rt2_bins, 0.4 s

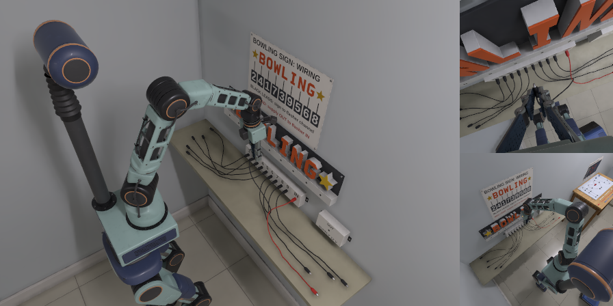R 507 -18 255, 17 -2 -99, -11 -99 0, 12. Base. Camera -145 -784 1205, 41 60 -68, 83 -56 1

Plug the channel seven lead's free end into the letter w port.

0 156 193 118 128 128 149 255 128 128 128
